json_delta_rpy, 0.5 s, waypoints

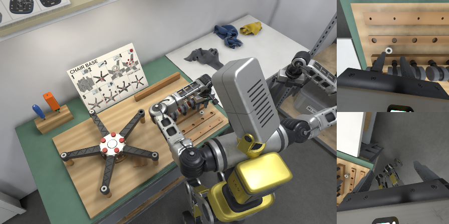R 300 -380 257, 0 0 -100, -57 -82 0, 110. L 431 -10 110, -1 0 -100, -8 100 0, 39. Base. Camera -231 401 1124, 55 -18 -81, -31 -95 -1

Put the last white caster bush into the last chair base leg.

{"right": {"position": {"x": 0.0, "y": 0.1, "z": 0.0}, "rotation": {"roll": 0.1, "pitch": 0.0, "yaw": 0.0}}, "left": {"position": {"x": 9.1, "y": -13.3, "z": -30.9}, "rotation": {"roll": -0.1, "pitch": -0.5, "yaw": -1.5}}}
